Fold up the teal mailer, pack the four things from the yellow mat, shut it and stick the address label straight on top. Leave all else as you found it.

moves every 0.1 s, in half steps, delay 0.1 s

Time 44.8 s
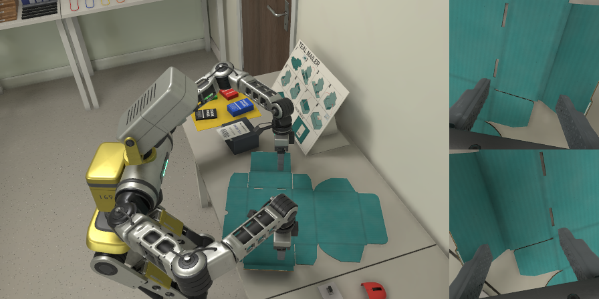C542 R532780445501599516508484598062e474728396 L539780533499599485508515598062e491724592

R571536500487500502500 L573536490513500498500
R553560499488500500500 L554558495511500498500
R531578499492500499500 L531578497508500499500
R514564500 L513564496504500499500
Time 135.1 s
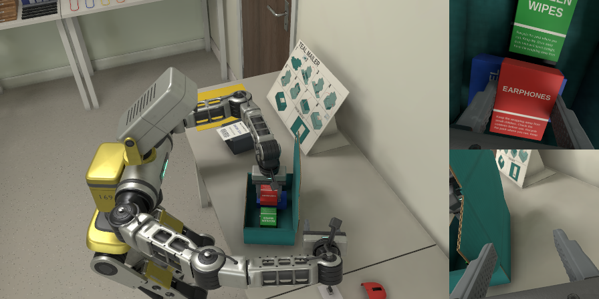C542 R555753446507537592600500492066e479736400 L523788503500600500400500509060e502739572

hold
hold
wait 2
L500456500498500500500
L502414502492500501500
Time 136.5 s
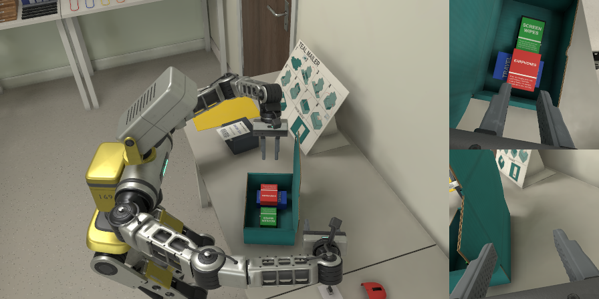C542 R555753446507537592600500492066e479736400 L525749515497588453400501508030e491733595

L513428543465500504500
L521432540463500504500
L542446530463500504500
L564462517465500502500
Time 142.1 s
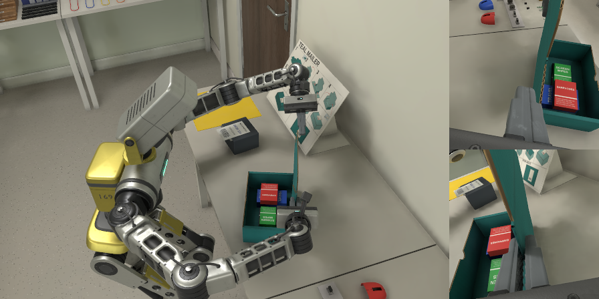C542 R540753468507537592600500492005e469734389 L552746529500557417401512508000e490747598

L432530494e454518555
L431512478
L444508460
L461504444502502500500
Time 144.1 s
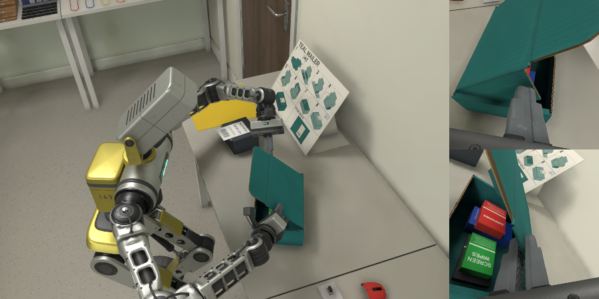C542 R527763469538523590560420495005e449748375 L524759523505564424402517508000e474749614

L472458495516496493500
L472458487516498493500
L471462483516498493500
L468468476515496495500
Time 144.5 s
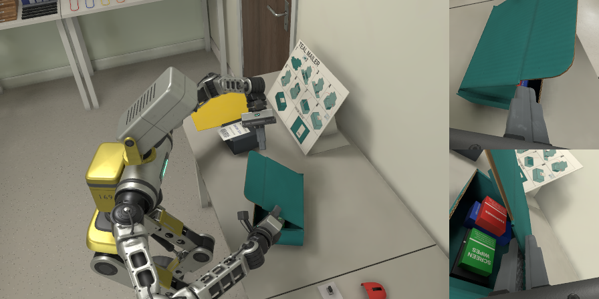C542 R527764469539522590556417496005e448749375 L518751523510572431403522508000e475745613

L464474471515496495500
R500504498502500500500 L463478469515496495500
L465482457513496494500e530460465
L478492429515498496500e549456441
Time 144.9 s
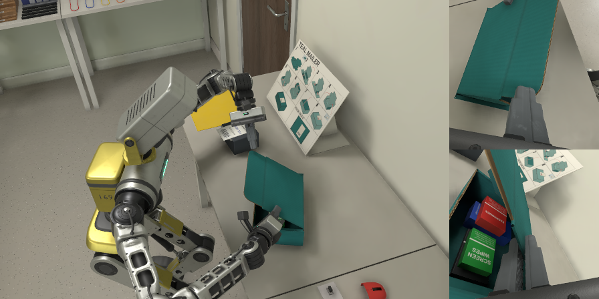C542 R527764469539521590556417496005e448749375 L509744516517579441404526507000e482736606

L490500407514498498500
L493504397514496500500
L492504395514494498500
L492504395514496498500
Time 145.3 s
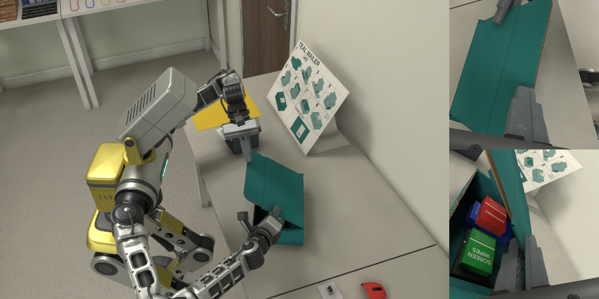C542 R526764469539521590556417496005e448749375 L506744496519585451404526508000e495726585

L494504395514496498500
L493504397514496498500
L492510407513496498500
L492532440
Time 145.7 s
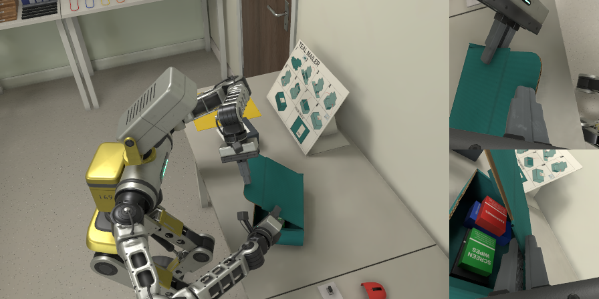C542 R526764469539521590556417496005e448749375 L505744476521590461404526508000e499719565

L490552474502500500500
R502502500 L491560492
L494562497
L506562499
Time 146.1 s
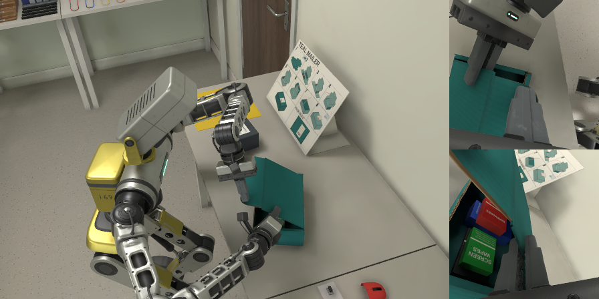C542 R526765468538521590555416496005e448750375 L502755468522591465404526508000e501722557

L519556497
L529546497
L535536496
L539528497
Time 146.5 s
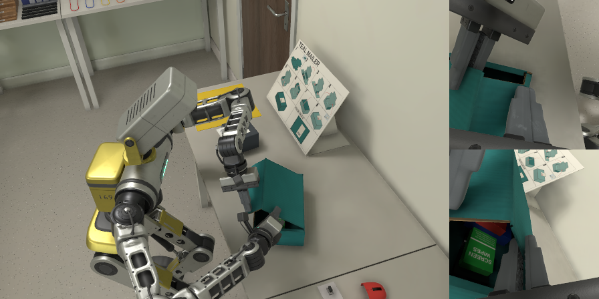C542 R527765468538522590555416497005e448749375 L506765467522591465404526508000e502727557

L535518498
L521512498
hold
L504504501
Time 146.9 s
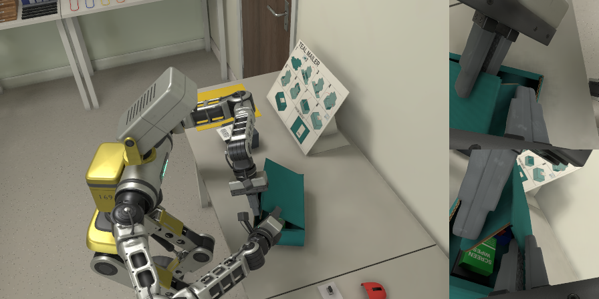C542 R527764468539522590555417496005e448749375 L512767467522591464404526508000e502729557

hold
R498502502502500498500 L502508502
R491512503500500486500 L500522502
R487522502501500474500 L496536501
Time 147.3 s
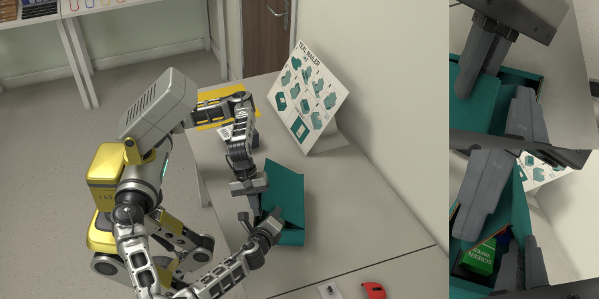C542 R527765468539522589555416496005e448749375 L511768467522591464404526508000e502729557

R486526502501498470500 L491542503
R487524502501498474500 L485536504
R491514503500498486500 L472514509
L467486515
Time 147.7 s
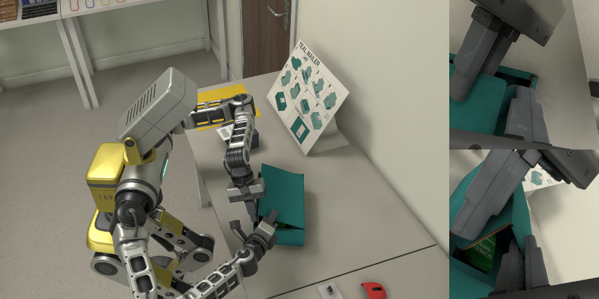C542 R524770469543514589534406498005e444757375 L508776467522591464404526508000e503733558

L486460520505500505500
L506446523512498512500
L516442525514498515500
L521450530514498515500
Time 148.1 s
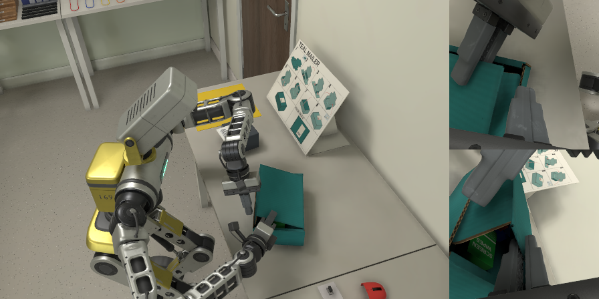C542 R524770469543514589534406498005e444757375 L506768471518593468403522508000e502729559

L539470543519498520500
L553492556523498522500
L548516553523498518500
L534528540522498512500
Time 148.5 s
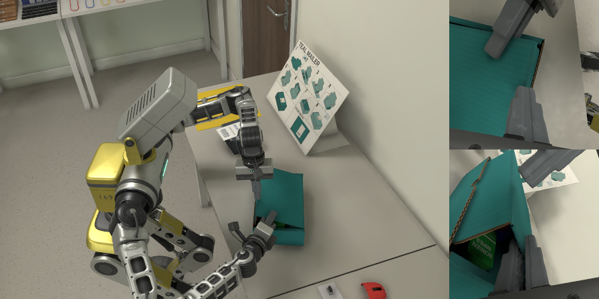C542 R524770469543514589534406498005e444757375 L515762481503599483400505508000e502726559

L517520521
L505508505504500501500
hold
hold
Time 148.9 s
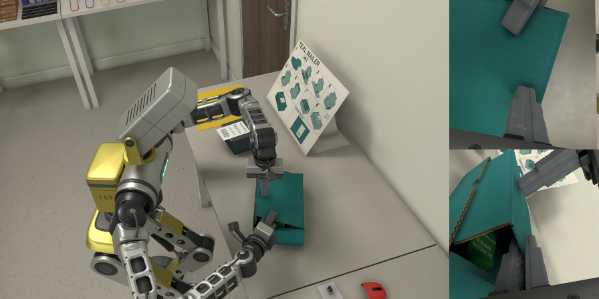C542 R524770469543514589534406498005e444757375 L518765485499600491400500508000e502726558

R502496500502500500529
R505492497 L500500500
R503490480
R499494459
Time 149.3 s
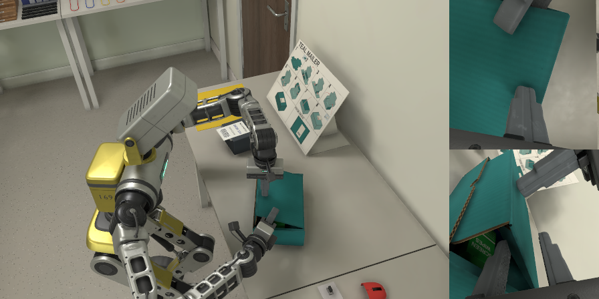C542 R524769468542514590534406498034e444757375 L518765485500600492400500508000e502726558

R495498434502500500500e462488485
R493498422500500502500 L498506500
R496494438494506511500 L494524501
R498490463488510522500 L488546500
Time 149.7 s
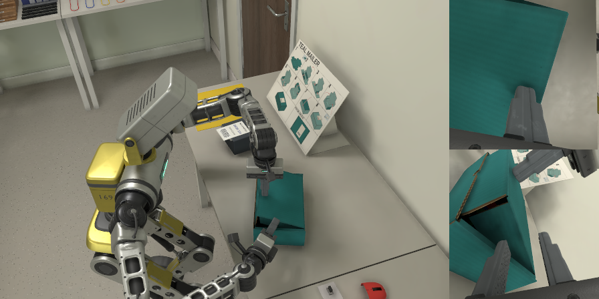C542 R523768454543515589536407498034e435753371 L518766485500600491400501508000e502727559

R500486476485512526500 L488552500
R500488476485512526500 L492546501
R501488474485512526500 L496540499
R501486474483512526500 L498536500
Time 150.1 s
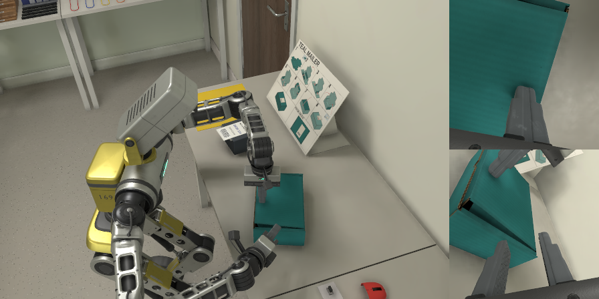C542 R523766448546532583553415504034e433747370 L516776485500600492400501508000e503732560

R500486476483512526500 L498524500e502506502
R501488474485514528500 L500512500e500498502
R501488474485514528500 L500494500
R501488474485512526500 L500472500
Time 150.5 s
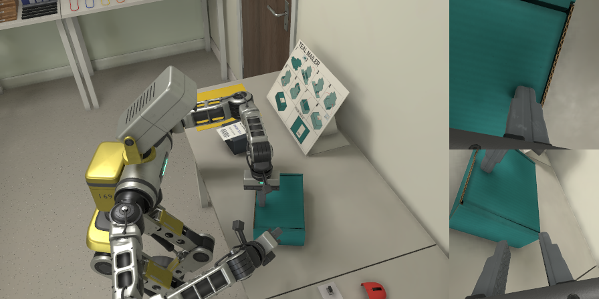C542 R523763442545551573569428508034e434743371 L516778485500600491400501508000e503732561

R500486476485512526500 L500450500
R500486476486512524500 L498446500
R500492486491508515500 L500466500
hold
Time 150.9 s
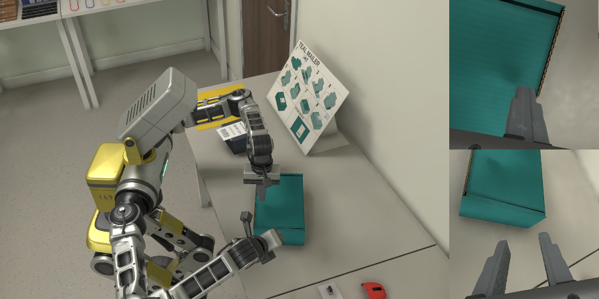C542 R523760437541566563581442508034e438740371 L516769485500600491400500508000e502727560

R500500500
R500500500500500500500
hold
B500500507
B500500521
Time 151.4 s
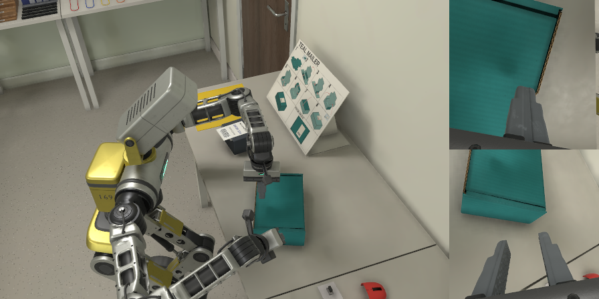C542 R523760437540567563582443508034e439740372 L516769486500600492400500508000e502727560

B500500536
R501500504 B500500548
L500500502 B500500558
B500500566
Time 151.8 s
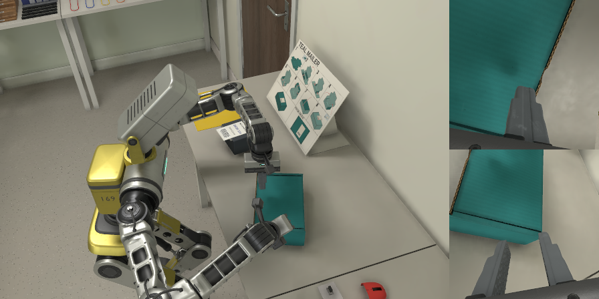C542 R530760451533567567580443517034e450740375 L517769498501600492400500496000e496727568

L500500502 B500500571
B500500572
B500500569
R500500500 B500500564
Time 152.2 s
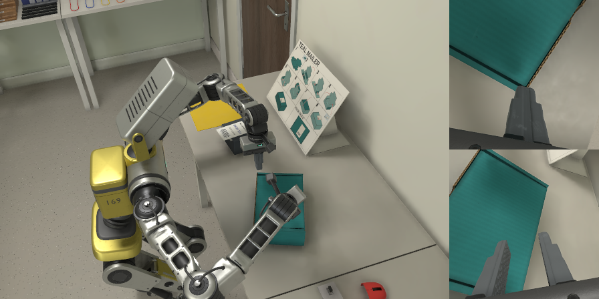C542 R538760481516567573574443536034e482740389 L514769524503600492404500472000e475727588

B500500556
B500500545
B500500532
R500500498 L500500498 B500500518
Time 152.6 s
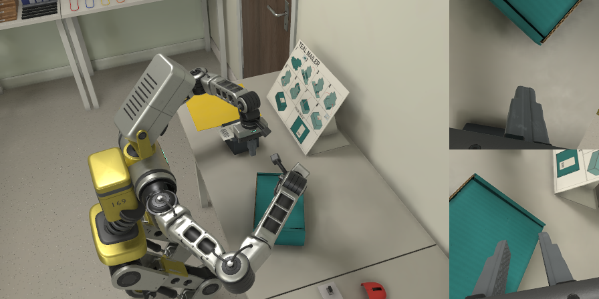C542 R540760499505567574568443546034e497740401 L510769538504600492409500459000e462727596

R501500496
L502500498
hold
L500500500
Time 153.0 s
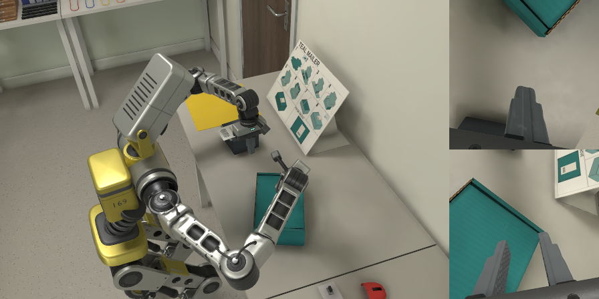C542 R540760500505567574568443547034e498740401 L510769539504600492409500458000e461727596

hold
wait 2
R498502489495508505497 L486500524498504486536
R496504477488518510500 L473502548497510473500
R492502474486520512496 L468500557493512468500
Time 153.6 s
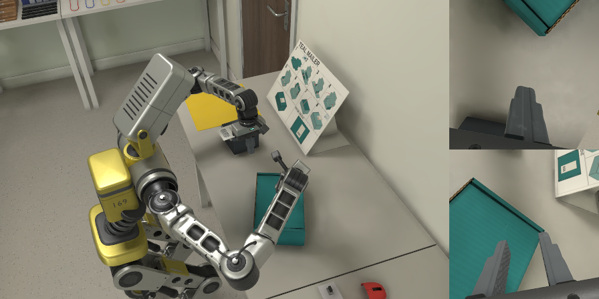C542 R540760498506569572571446545031e497739400 L507769542511599492409507460019e455728604

R494504475487520514493 L468500555495512469500
R495506473487520514500 L468500555495510469500
R495506473485520514496 L468500553495510469500
R494504475485520514500 L470500556495510469500
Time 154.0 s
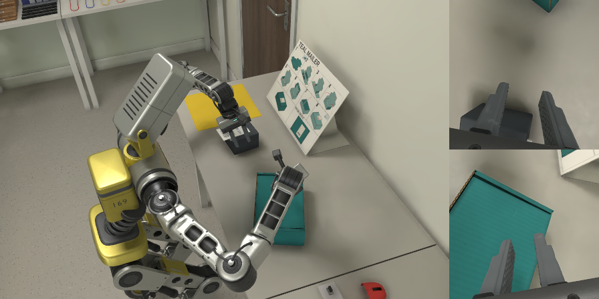C542 R538761492509576564582458538020e495738399 L500769555534593486410528467036e437734620

R494506475486520512497 L472498556495512469500
R495506473486520512500 L472496558495512469500
R495504473487522514497 L474496558495510469500
R495504473487522514500 L477498561495510469500
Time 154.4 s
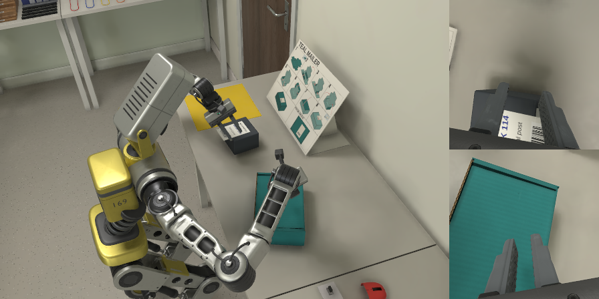C542 R537762487510584554591470528014e495738398 L494768567554582479417548473036e412740629

R495506473486520512496 L477496561495510469500
R496506475486520512500 L474494558495512469500
R494506475485520514500 L466494553495512469500
R495506473487520514500 L455494539495510469500
